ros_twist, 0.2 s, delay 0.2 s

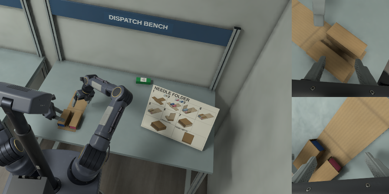R 540 -33 68, -11 36 -93, 59 -73 -35, 100. L 424 64 77, 17 -58 -80, -91 -40 9, 60. Base. Camera -514 -381 1462, 64 -4 -77, 3 -100 8

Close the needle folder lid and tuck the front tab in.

right_twist: {linear: {x: 0.095, y: 0.019, z: -0.001}, angular: {x: -0.25, y: -0.18, z: 0.66}}
right_gripper: {position: 0.100}
left_twist: {linear: {x: -0.011, y: 0.004, z: 0.009}, angular: {x: -0.32, y: -0.31, z: -0.58}}
left_gripper: {position: 0.060}
cmd_vel: {linear: {x: 0.000, y: 0.000}, angular: {z: 0.00}}
